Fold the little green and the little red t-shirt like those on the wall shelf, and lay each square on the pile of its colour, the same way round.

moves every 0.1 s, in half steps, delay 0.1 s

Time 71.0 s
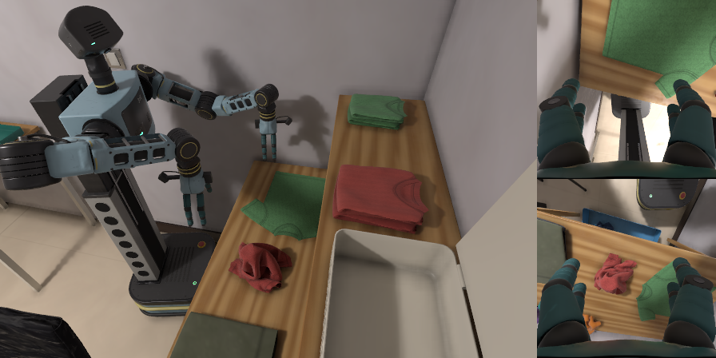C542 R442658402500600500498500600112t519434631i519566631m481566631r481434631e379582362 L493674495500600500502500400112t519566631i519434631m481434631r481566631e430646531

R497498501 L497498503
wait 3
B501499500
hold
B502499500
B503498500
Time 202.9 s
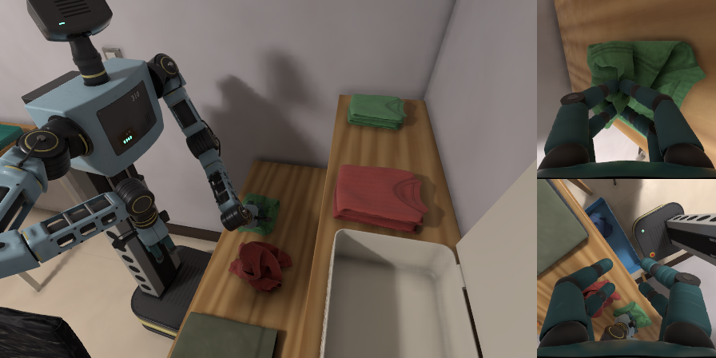C542 R417668371497600504429495571033t518476631i519525631m481524631r481476631e361603320 L479715440525571565485569430000t518499630i519484631m481482630r481497627e434649469

L500498496t500478484m500534480r500473477e507488488
L498498495t500488491i500529484m500526488r500484487e504492491
L496498494497498501500t500510500i500508496m500507498r500508500e502494494
L496496494495500502500t500525502i500492500m500493501r500526503e502498501
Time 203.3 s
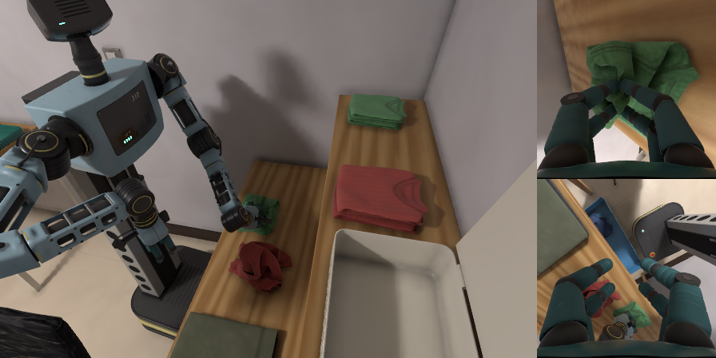C542 R417668371497600504429495571033t518476631i519525631m481524631r481476631e361604320 L479715438525572565485569430000t519501629i519485630m481483629r481499627e436647467

L496494494492500503500t500526502i500488501m500490502r500529504
L496494494490500502500t500520501m500488502r500525503
L496492494488500502500t500507500i500493501m500494501r500511501
L496492494486500503500m500498500r500503500
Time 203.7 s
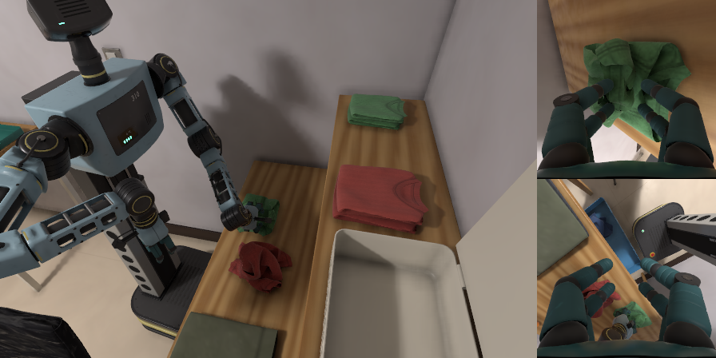C542 R417668371497600504429495571033t518476631i519525631m481524631r481476631e361603320 L479714437524575562484565426036t519527631i519475631m481474631r481527631e436648469

L496490494485500504500t500499500r500499500
L497488497485500504500
L497486497483500504500
L499488497482500505500
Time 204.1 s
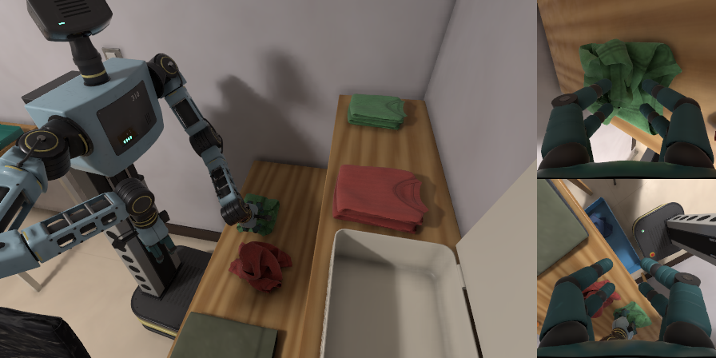C542 R417668371497600504429495571033t518476631i519525631m481524631r481476631e361603320 L478713435522581554483558421036t519526631i519474631m481474631r481526631e436650474

L499486497482500505500
L500486500482502505500
L497486501483502504500
L498484504483500504500
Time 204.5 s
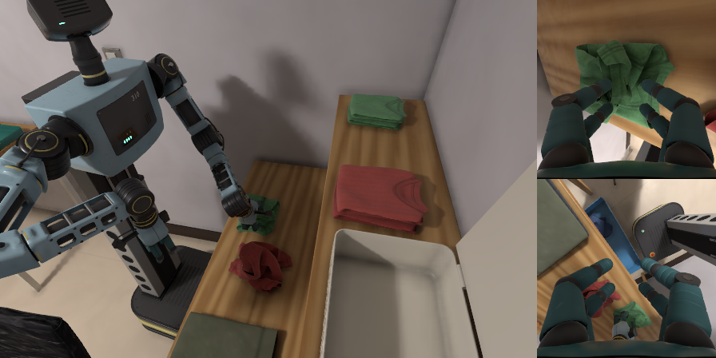C542 R417668371497600504429495571033t518476631i519525631m481524631r481476631e361603320 L478711434520587545480549415036t519526631i519474631m481474631r481526631e436652479

L499482506483500504500
L500478509481500503500
L500476511480502502500
L502472512480502500500
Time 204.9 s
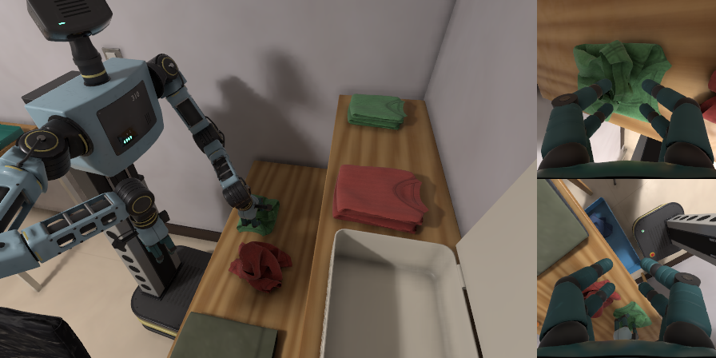C542 R417668371497600504429495571033t518476631i519525631m481524631r481476631e361603320 L478707435519592535479539410036t519526631i519474631m481474631r481526631e436654485

L502470516480502500500
L504466517478502499500
L503468519478502499500
L503476514485502500500
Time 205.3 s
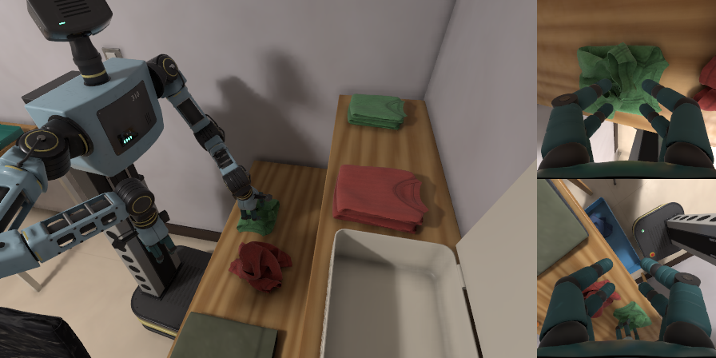C542 R417668371497600504429495571033t518476631i519525631m481524631r481476631e361603320 L479702437519595523478527406036t519526631i519474631m481474631r481526631e435656493

hold
hold
hold
hold
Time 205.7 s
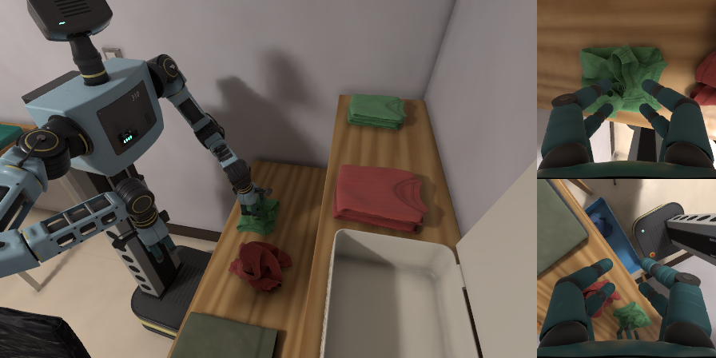C542 R417668371497600504429495571033t518476631i519525631m481524631r481476631e361603320 L479701438519596520477524406036t519526631i519474631m481474631r481526631e434657495

hold
L500498504497500501500
L500498509496500500500e506500511
L502500516493500501500
L502500520490500502500
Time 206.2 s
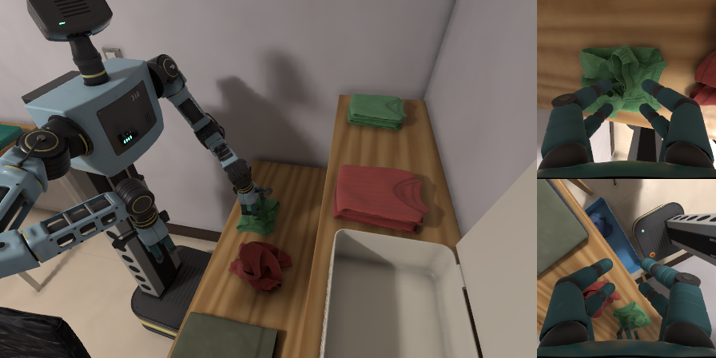C542 R417668371497600504429495571033t518476631i519525631m481524631r481476631e361603320 L479701438519596519477523405036t519526631i519474631m481474631r481526631e435657496

L503500528488500503500
L504500532485500504500
L507498538482502505500
L507498540480502506500
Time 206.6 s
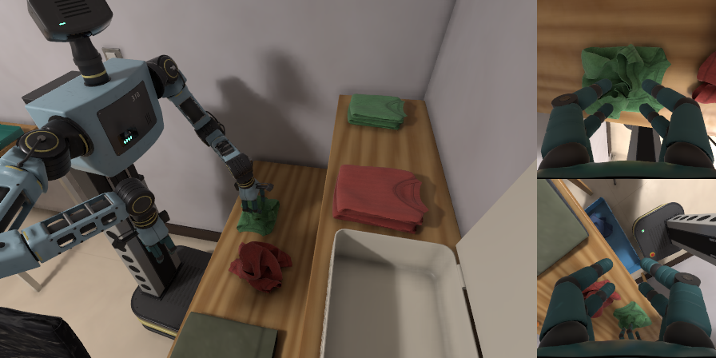C542 R417668371497600504429495571033t518476631i519525631m481524631r481476631e361603320 L480701442517598512477516404036t519526631i519474631m481474631r481526631e433658503

L508498541478502506500
L510500543478500506500
L508502543478502506500
L508502543478502506500
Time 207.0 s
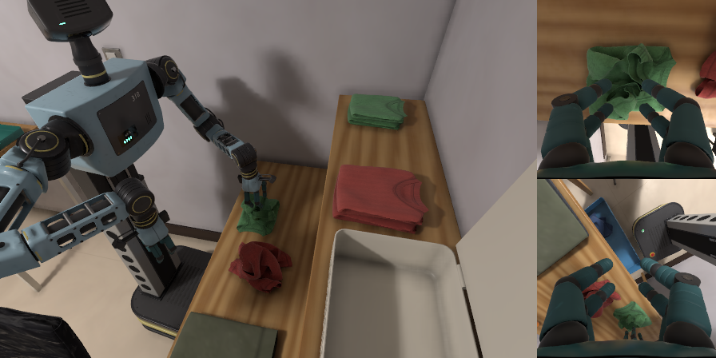C542 R417668371497600504429495571033t518476631i519525631m481524631r481476631e361603320 L481701448514599499476502403036t519526631i519474631m481474631r481526631e430658512

L507502538478502506500
L505502533478500506500e485492546
L505504528481500505500
L503506523483500504500
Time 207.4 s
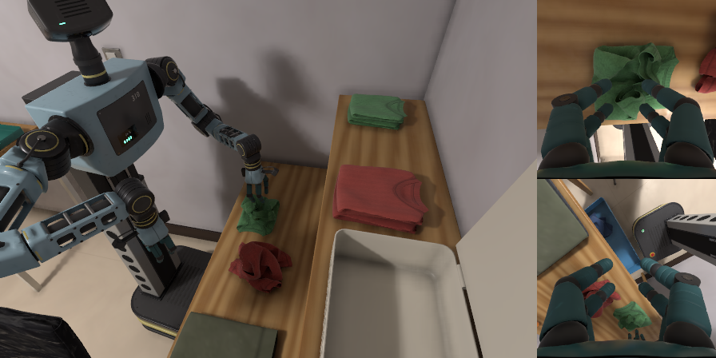C542 R417668371497600504429495571033t518476631i519525631m481524631r481476631e361603320 L482701454510598486475489404036t519526631i519474631m481474631r481526631e427657520

L503508519483502504500
L502514516485502504500
L502520512486502507500
L500528511486500507500
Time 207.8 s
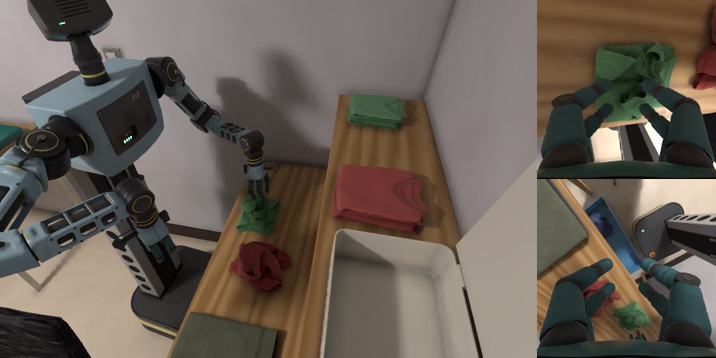C542 R417668371497600504429495571033t518476631i519525631m481524631r481476631e361603320 L483703457508597477474479406036t519526631i519474631m481474631r481526631e425657524

L500530509487500510500
L500530509490500509500
L499526506491502507500
L498520504494502504500
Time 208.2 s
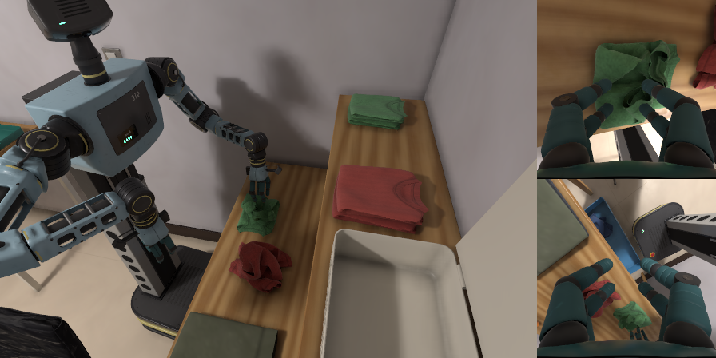C542 R417668371497600504429495571033t518476631i519525631m481524631r481476631e361603320 L483708458502595470475472407036t519526631i519474631m481474631r481526631e423657524

L496510498
L495504496
L492500488
L491500481
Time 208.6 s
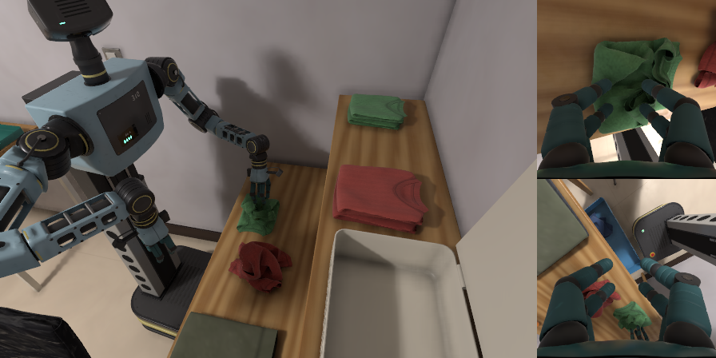C542 R417668371497600504429495571033t518476631i519525631m481524631r481476631e361603320 L483710458501595468475469408036t519526631i519474631m481474631r481526631e423657524

L490498474
L489498469
L488498467
L488500467
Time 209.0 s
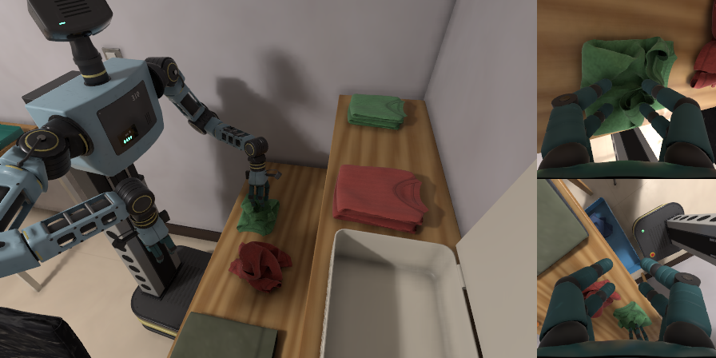C542 R417668371497600504429495571033t518476631i519525631m481524631r481476631e361603320 L482710453501595468475469408036t519526631i519474631m481474631r481526631e423658521

L489500469
L489500469
L488500468
L488500467
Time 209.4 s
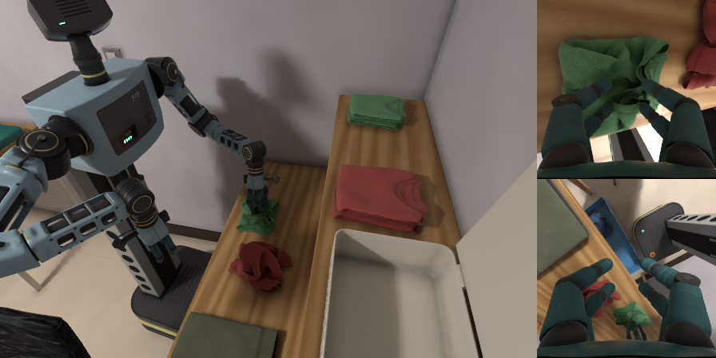C542 R417668371497600504429495571033t518476631i519525631m481524631r481476631e361603320 L480710447501595468475469408036t519526631i519474631m481474631r481526631e424659517

L486500466
L487500464
L489500465
L487502464
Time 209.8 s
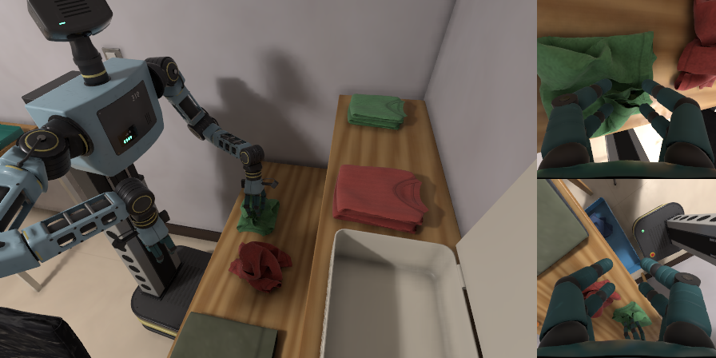C542 R417668371497600504429495571033t518476631i519525631m481524631r481476631e361603320 L478710441501595468475470408036t519526631i519474631m481474631r481526631e424660513

L487504464
L486504461
L485504459
L485504454e508502471
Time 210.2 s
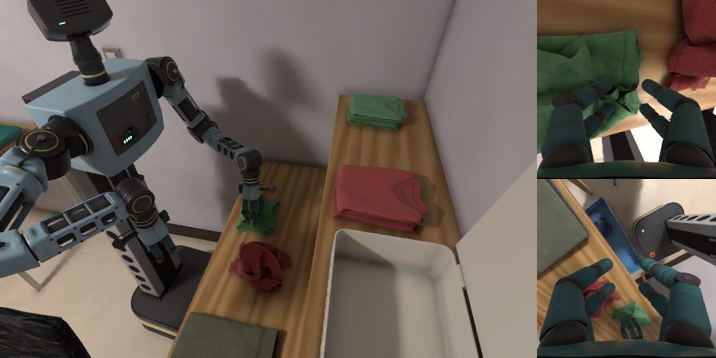C542 R417668371497600504429495571033t518476631i519525631m481524631r481476631e361603320 L476711435501595468475469408036t519526631i519474631m481474631r481526631e424661508

L485506454
L485506454
L487506459
L487506464
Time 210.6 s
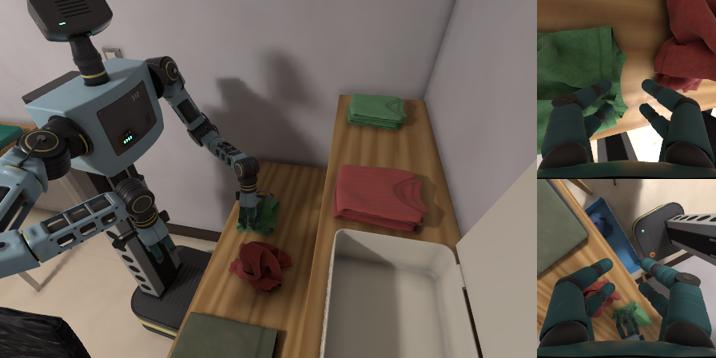C542 R417668371497600504429495571033t518476631i519525631m481524631r481476631e361604320 L474712427501595468475470408036t519526631i519474631m481474631r481526631e425661503

L490506474
L493502482
L496494494
L497484501503500499500
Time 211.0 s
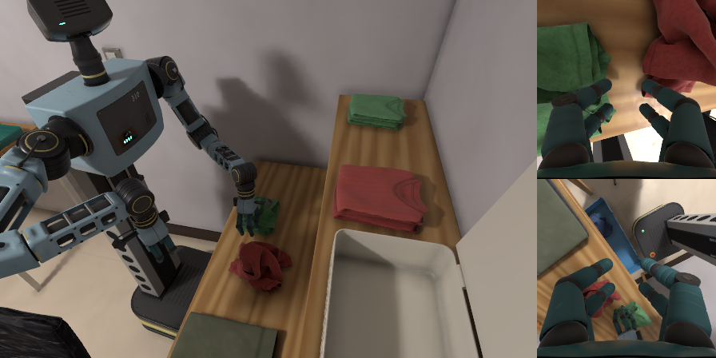C542 R417668371497600504429495571033t518476631i519525631m481524631r481476631e361604320 L472713422501595468475470408036t519526631i519474631m481474631r481526631e425661500

L499470506506498496500
L500458509508498492500
L500450509508498491500
L500450509510498491500
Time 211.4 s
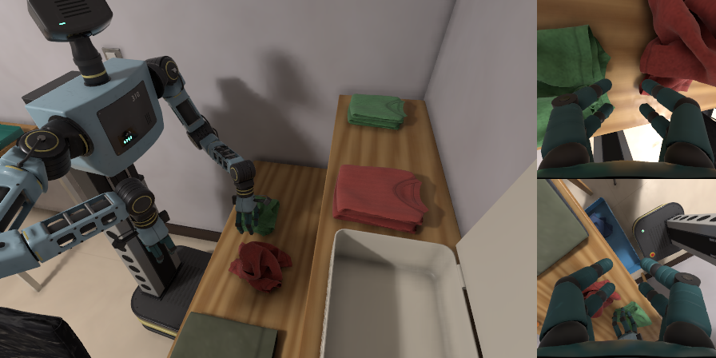C542 R417668371497600504429495571033t518476631i519525631m481524631r481476631e361604320 L473708423504596471475473407036t519526631i519474631m481474631r481526631e425661500

L500458509509500493500
L499468506507500494500
L500480504
hold
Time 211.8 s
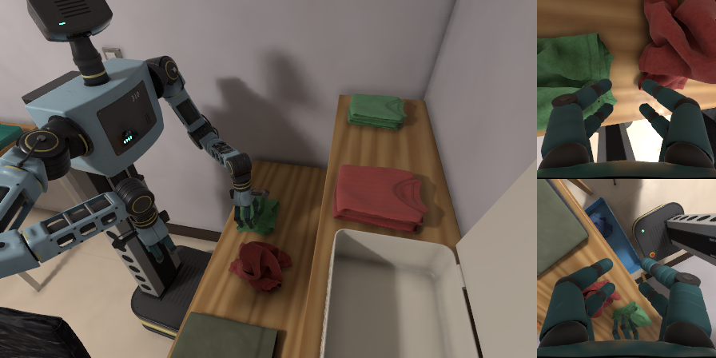C542 R417668371497600504429495571033t518476631i519525631m481524631r481476631e361604320 L473701424508597476474479406036t519526631i519474631m481474631r481526631e426661500

hold
hold
hold
L499500508
L501500513
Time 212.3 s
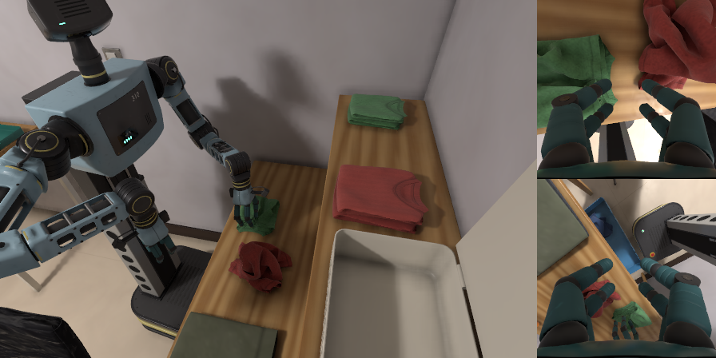C542 R417668371497600504429495571033t518476631i519525631m481524631r481476631e361604320 L473701424508597476474479406036t519526631i519474631m481474631r481526631e427661500

L502500525
L506500535499500502500
L508502547
L511504555e500496541
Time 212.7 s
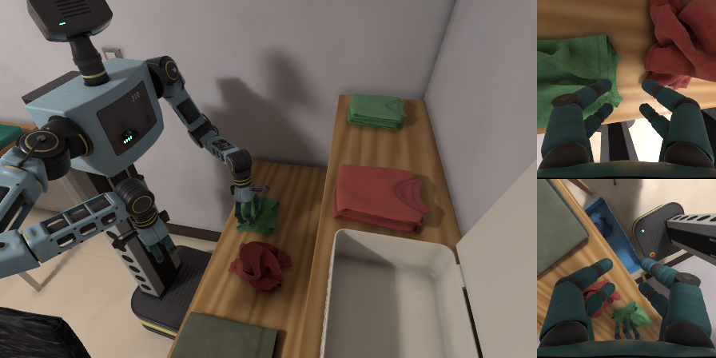C542 R417668371497600504429495571033t518476631i519525631m481524631r481476631e361604320 L474701429508597476475479406036t519526631i519474631m481474631r481526631e426661504

L512504562e499494548
L513504566499500502500
L514504569
L514504569499500502500
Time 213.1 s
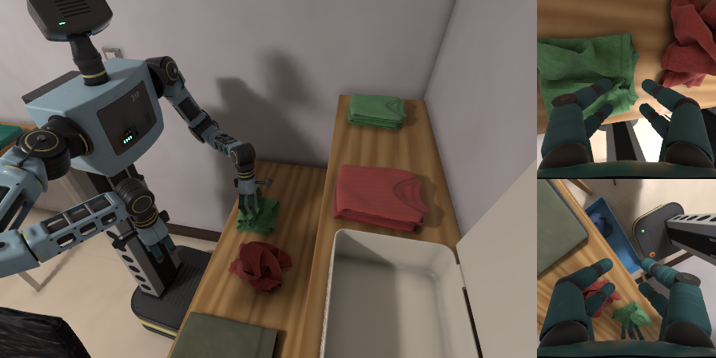C542 R417668371497600504429495571033t518476631i519525631m481524631r481476631e361603320 L476702439507597476475478406036t519526631i519474631m481474631r481526631e425660512

L514506567499500502500
L513506565
L511508559498500504500
L510508552
